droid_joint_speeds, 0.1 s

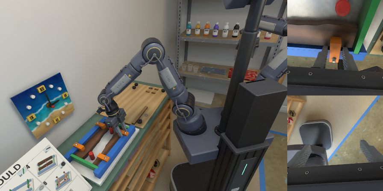R joints -19 -11 -16 100 -23 91 3, 312 -317 1136, 0 0 -100, 0 -100 0, 110. L joints 61 7 -24 104 -8 62 -28, 67 540 930, -16 -21 -97, 78 -63 0, 32. Torso joints 496. Base. Camera -591 507 1591, 82 -12 -56, -20 -98 -7

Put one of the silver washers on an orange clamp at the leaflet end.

[0.00, 0.00, 0.00, 0.00, 0.00, 0.00, 0.00, 0.00, -0.03, -0.08, 0.00, -0.02, -0.03, 0.09, 0.03, 0.71, 0.001, 0.000, 0.000, 0.00]
